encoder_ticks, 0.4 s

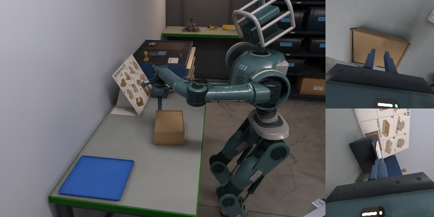R joints -30 30 23 111 7 -5 -60, 430 -486 84, 98 -19 -9, 8 -2 100, 0. L joints 90 8 -86 70 -92 94 -119, 519 -2 171, 1 0 -100, -1 -100 0, 26. Torso joints 384. Base. Camera 502 1295 863, 0 -88 -48, -100 1 -1
1703,2386,2315,3306,2122,1992,1364,0,3068,2140,1074,2848,999,3117,698,26,384,0,0,2048

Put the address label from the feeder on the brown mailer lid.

1660,2413,2359,3386,2143,1933,1389,0,3068,2140,1074,2848,999,3117,698,26,384,0,0,2048
